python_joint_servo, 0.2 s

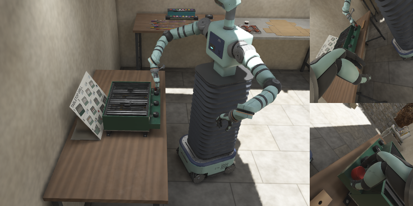R joints 56 47 -71 89 104 -50 -24, 459 -109 118, -1 -2 -100, 20 98 -2, 26, tips 12 12 104, 13 66 105, 5 37 62. L joints 0 79 7 70 151 -111 -53, 328 569 258, 0 0 -100, -34 94 0, 26, tips 13 -20 105, 18 -58 105, 4 -59 105. Torso joints 349. Base. Camera 1023 1418 1176, -27 -76 -59, -94 33 1
right.servo_j([0.971, 0.827, -1.248, 1.547, 1.819, -0.873, -0.420])
right.gripper.move(0.026)
right.move_thumb(0.012, 0.012, 0.104)
right.move_index(0.013, 0.066, 0.105)
right.move_middle(0.005, 0.037, 0.062)
left.servo_j([0.000, 1.384, 0.122, 1.230, 2.643, -1.939, -0.933])
left.gripper.move(0.026)
left.move_thumb(0.013, -0.020, 0.105)
left.move_index(0.018, -0.058, 0.105)
left.move_middle(0.004, -0.059, 0.105)
torso.move(0.349)
base.move(0.000, 0.000, 0.000)

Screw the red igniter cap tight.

right.servo_j([1.010, 0.696, -1.187, 1.290, 2.223, -1.277, -0.961])
right.gripper.move(0.027)
right.move_index(0.013, 0.066, 0.106)
left.servo_j([-0.001, 1.384, 0.123, 1.230, 2.644, -1.940, -0.933])
left.move_thumb(0.012, -0.020, 0.105)
